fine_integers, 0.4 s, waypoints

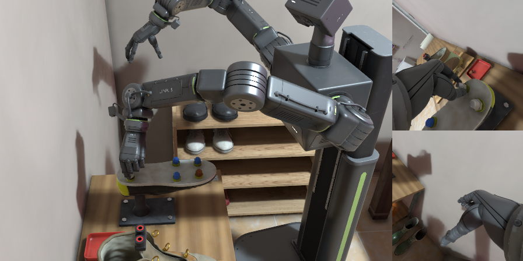R 492 -316 308, 0 0 -100, 100 0 0, 81, tips 13 -10 103, 18 89 104, 3 90 105, -11 90 102, -24 88 86. L 616 81 182, 0 0 -100, -43 -90 0, 5, tips 14 -26 105, 14 -50 106, 6 -38 53, -9 -36 47, -18 -35 43. Base. Camera 692 971 963, -22 -77 -59, -96 28 0
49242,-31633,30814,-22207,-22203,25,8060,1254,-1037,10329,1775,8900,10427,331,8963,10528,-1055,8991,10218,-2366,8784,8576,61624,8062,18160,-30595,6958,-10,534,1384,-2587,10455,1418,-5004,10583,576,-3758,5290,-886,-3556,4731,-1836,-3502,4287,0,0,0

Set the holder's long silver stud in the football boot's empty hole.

49211,-31632,30816,-22205,-22199,23,8060,1252,-1034,10329,1776,8898,10428,330,8961,10528,-1055,8989,10218,-2367,8783,8577,61651,8059,17814,-30591,6953,-21,0,1515,-4218,9946,1603,-3438,9988,575,-3707,5355,-857,-3538,4717,-1805,-3503,4281,2,-10,-1
